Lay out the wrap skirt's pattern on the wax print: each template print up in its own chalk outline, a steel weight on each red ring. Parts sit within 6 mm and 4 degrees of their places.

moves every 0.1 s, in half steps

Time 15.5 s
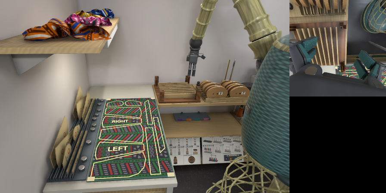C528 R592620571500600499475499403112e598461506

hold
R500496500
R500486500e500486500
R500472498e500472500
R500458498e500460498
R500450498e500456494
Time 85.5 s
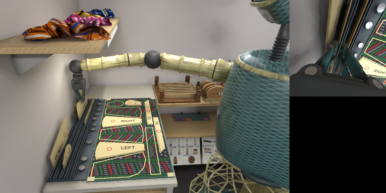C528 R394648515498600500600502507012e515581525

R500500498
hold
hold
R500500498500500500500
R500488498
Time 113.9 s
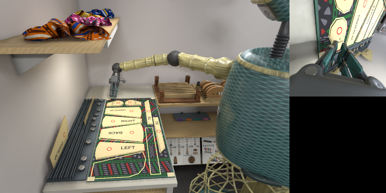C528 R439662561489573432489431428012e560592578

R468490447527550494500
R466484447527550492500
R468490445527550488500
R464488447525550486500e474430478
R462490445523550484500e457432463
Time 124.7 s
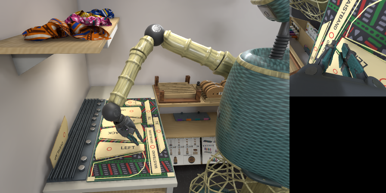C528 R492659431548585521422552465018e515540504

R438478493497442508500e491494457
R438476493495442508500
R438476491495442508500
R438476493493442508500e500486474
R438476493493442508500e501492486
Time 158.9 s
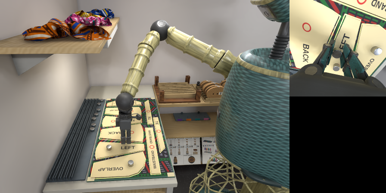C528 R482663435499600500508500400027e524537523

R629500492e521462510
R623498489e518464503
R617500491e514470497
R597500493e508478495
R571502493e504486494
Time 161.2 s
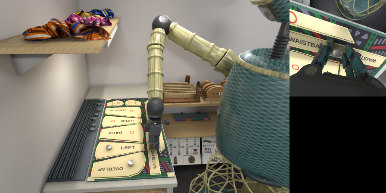C528 R516669433500600499508499400039e526530521

R492468503500502500500e515484515
R477470508500504500500e515484515
R453482516500510500500e511496517
R428494524500514500497e506510523
R405500533500518500500e500524520
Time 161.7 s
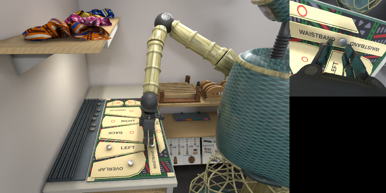C528 R506663436500600499501499400037e529528526

R389500540500522500500e498524520
R382500541502524500500e495526516
R382500541502524502500e491528509
R382500541500522502500e490530505
R382500543500522502500e488530501
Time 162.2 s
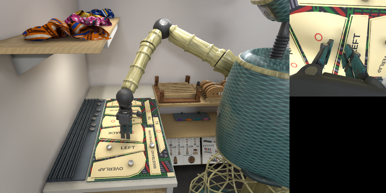C528 R475663447500600499480499402036e528536530

R382500543500524502500e482534495
R380500541502524502500e481534490
R383500539502522502500e475538482
R385500537500522502500e476538478
R393500536500522502500e476536476
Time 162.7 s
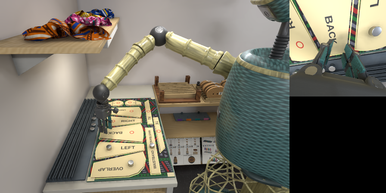C528 R443663459501600499460500409036e522547527

R409502531502518502500e478534476
R438502519502512504500
R467504509502506502500
R484500505
R492502501500502502500
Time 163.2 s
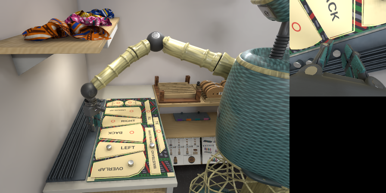C528 R428664464500600500451500413036e518553522

R496502500
hold
hold
R498518498
R498534498
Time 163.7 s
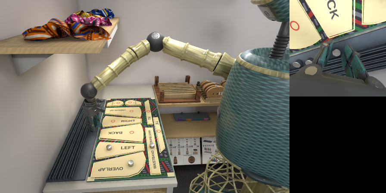C528 R427665464499600500450499413036e517554522

R500536500502500500500
R500522500502500500482e496514498
R500508498
hold
hold
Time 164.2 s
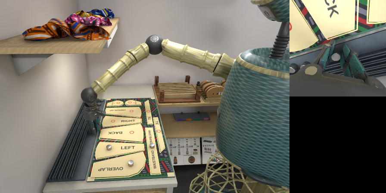C528 R427671464500600500450500413027e516557521

R500498500
R500488500
R502474500
R512466499
R526464498
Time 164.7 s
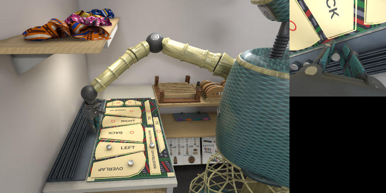C528 R428666464499600500450500413026e517553522

R552476496e524464528
R579490494e529466538
R603498494e535458541
R619498493e539450539
R627498492e541450537
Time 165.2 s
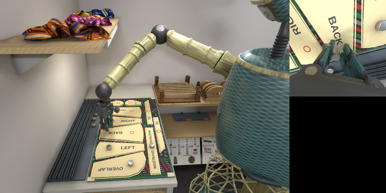C528 R447664463499600500450500413026e526542531

R627498492e540452531
R623500491e536456525
R617500493e534460525
R597498495e527470518
R570500497e517480511
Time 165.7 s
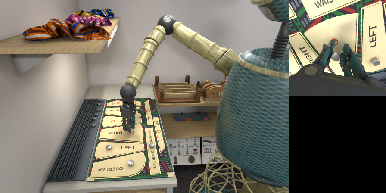C528 R482663461499600500450499413026e535530538

R540512497
R516524497
R504526498
R502522500
R500514498
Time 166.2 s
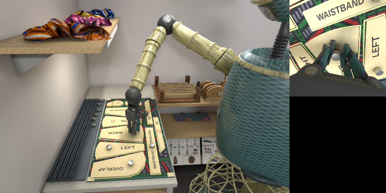C528 R488669460500600500450500413026e534531537

R500508498
hold
hold
R500500500
hold
hold
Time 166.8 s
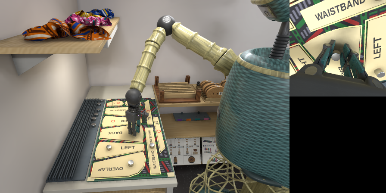C528 R488670460500600500450500413026e534532536

R500498498
hold
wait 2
R502500498498500502510
hold
R500500500500500500500
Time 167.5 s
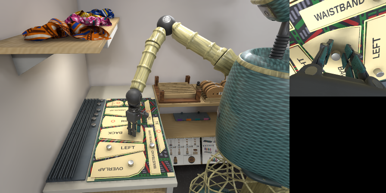C528 R488670460499600499450499413037e534531537

hold
R500498500
R502486500e508498507
R502474500e512490507
R500462498e515482509
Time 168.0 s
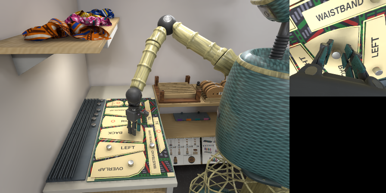C528 R488668460499600500450499413037e535530537

R498458498e517480509
R500472500
hold
hold
hold
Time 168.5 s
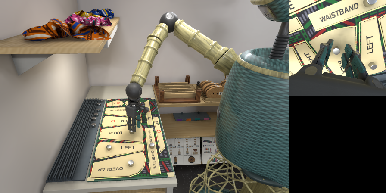C528 R488661460499600499450499413037e538527539

hold
hold
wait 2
Re496498498
R500500500e492494497
Re490490495
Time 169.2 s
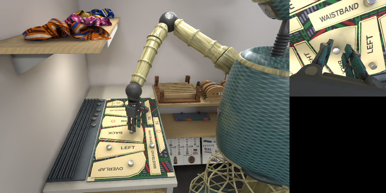C528 R488661460499600499450499413037e537527539

R500502500e488488493
Re487488493
Re485486493
Re483484491
Re483482491
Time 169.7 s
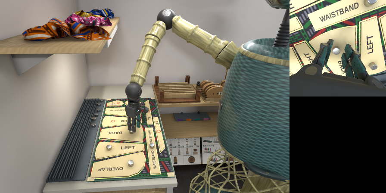C528 R488661460499600499450499413037e533523537

Re483484491
Re483484491
Re483484491
Re483484491
Re485486493
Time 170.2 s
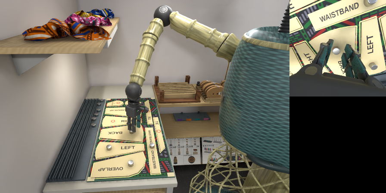C528 R488661460499600499450499413037e529519534

Re488488493
Re492490495
R500498500e494492496
Re496494498
hold
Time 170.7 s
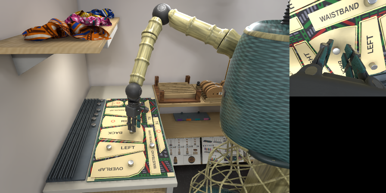C528 R488661460499600499450499413037e526516533

hold
hold
hold
R488498503500496500503
R471498508500490500500
R447500516500482500500e497520508
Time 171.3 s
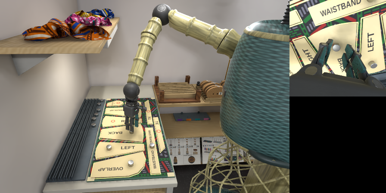C528 R485661461499600499453499412040e526517533

R424500524502474500500e495530512
R401500530502466500500e493540512
R389498534500462500500e489548507
R385500535500462500500e486552501
R383500537502460502500e484550495
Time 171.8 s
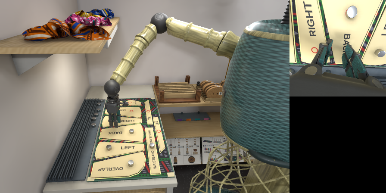C528 R455661470500600500486500401040e524528535

R385504535502464502500e481552486
R387506533500470502500e476558478
R396506526500478502500e476552472
R412506517502486502500e477542466
R439504505e482528471
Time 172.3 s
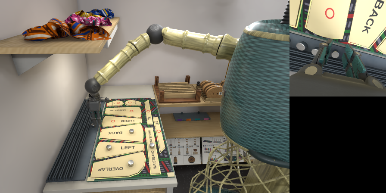C528 R428663477501600500508500400040e518543529

R466502499e489516481
R484500499
R492500499
R496500498500500502500
R498500498
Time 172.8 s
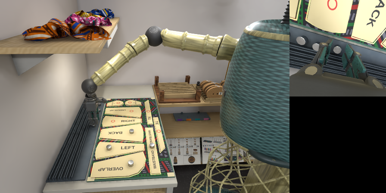C528 R424663477499600501508501400040e516546526

hold
R500500500
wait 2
R502510498
R502522498
R502528500
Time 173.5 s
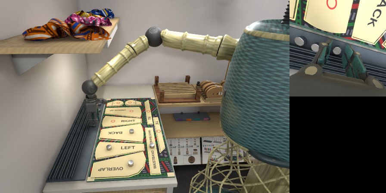C528 R425666477499600501508501400040e516547526

R500526500
R500518500
R500512500500500500478
hold
hold
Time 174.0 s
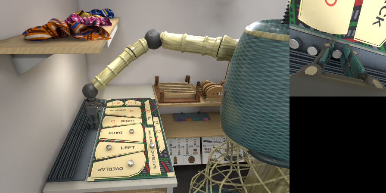C528 R425670477499600501508501400028e515550525

hold
hold
R500488500
R502474498e505490510
R512464499e511474517
R526464498e512468521
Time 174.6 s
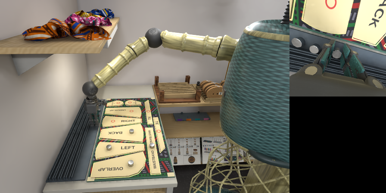C528 R426666477499600501508501400026e516547527

R553476494
R581492492
R603498488e531452543
R619498487e533452543
R629500486e533452539
